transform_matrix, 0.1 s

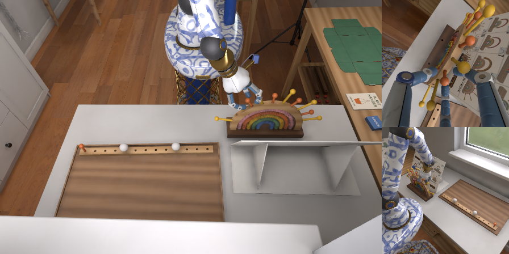R 404 197 186, 2 51 -86, 100 3 4, 37, tips 0 -27 146, 23 13 146, -24 13 146. Base. Camera 992 50 836, -59 -6 -81, -4 100 -4
matrix: -0.050 0.999 0.020 0.404 0.860 0.033 0.509 0.197 0.507 0.043 -0.861 0.186; gripper: 0.037; thumb: 0.000 -0.027 0.146; index: 0.023 0.013 0.146; middle: -0.024 0.013 0.146
base: 0.000 0.000 0.000

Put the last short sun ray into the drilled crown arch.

matrix: -0.050 0.999 0.020 0.404 0.864 0.033 0.503 0.181 0.502 0.043 -0.864 0.209; gripper: 0.038; middle: -0.024 0.014 0.146
